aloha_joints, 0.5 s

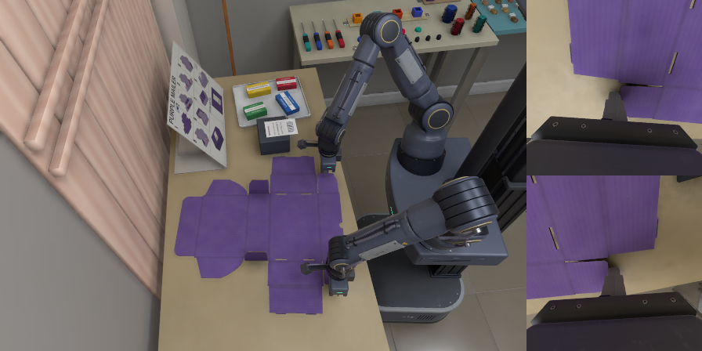R joints -9 37 16 113 -42 48 55, 396 -84 817, 0 -3 -100, 0 -100 3, 0. L joints 7 22 -11 114 -26 40 3, 393 330 817, 0 3 -100, 1 -100 -3, 0. Torso joints 440. Base. Camera 525 707 1928, 7 -57 -82, -100 -4 -5
[0.119, 0.392, -0.198, 1.987, -0.460, 0.704, 0.056, 0.00, -0.161, 0.653, 0.276, 1.970, -0.726, 0.844, 0.967, 0.00, 0.440, 0.000, 0.000, 0.000]

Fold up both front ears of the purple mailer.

[0.200, 0.310, -0.098, 1.944, -0.241, 0.837, -0.125, 0.00, -0.076, 0.572, 0.389, 1.955, -0.567, 0.831, 0.839, 0.00, 0.440, 0.000, 0.000, 0.000]
